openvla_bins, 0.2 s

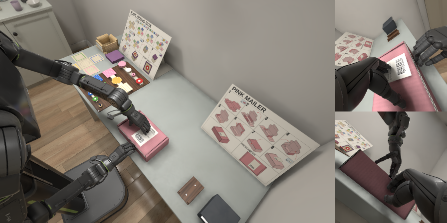R -188 183 860, 52 -5 85, 51 -78 -36, 14, tips 12 26 104, 17 53 105, 3 52 105, -10 53 102, -23 55 91. L -149 88 871, -8 55 83, -88 -43 20, 81, tips 12 8 104, 18 -87 105, 1 -85 106, -11 -88 102, -23 -86 87. Base. Camera 858, 5 -57 -82

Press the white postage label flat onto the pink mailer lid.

128 128 128 128 128 128 47 128 128 128 128 128 128 128 129 128 128 128 128 128 128 128 117 136 121 128 128 128 247 128 128 128 128 128 128 129 127 127 128 128 128 128 128 128 128 128 128
